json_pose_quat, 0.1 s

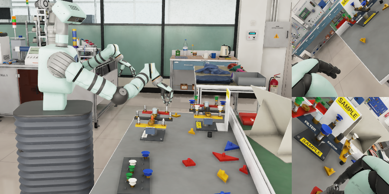R 593 -47 961, 0 -1 -100, 90 -43 0, 3, tips 14 27 104, 14 49 105, 5 37 53. L 400 412 1038, 0 0 -100, -98 17 0, 81, tips 13 10 103, 18 -89 104, 3 -90 105. Base. Camera 252 -1683 1382, 13 96 -23, 99 -13 1
{"right": {"position": [0.593, -0.047, 0.961], "rotation": [0.002, 0.846, 0.532, -0.001], "gripper": 0.003, "thumb": [0.014, 0.027, 0.104], "index": [0.014, 0.049, 0.105], "middle": [0.005, 0.037, 0.053]}, "left": {"position": [0.400, 0.412, 1.038], "rotation": [0.000, -0.643, 0.766, 0.000], "gripper": 0.081, "thumb": [0.013, 0.010, 0.103], "index": [0.018, -0.089, 0.104], "middle": [0.003, -0.090, 0.105]}, "base": [0.000, 0.000, 0.000]}

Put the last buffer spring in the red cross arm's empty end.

{"right": {"position": [0.593, -0.047, 0.956], "rotation": [0.003, 0.846, 0.532, -0.001], "gripper": 0.000, "thumb": [0.015, 0.038, 0.101], "index": [0.015, 0.038, 0.102]}}
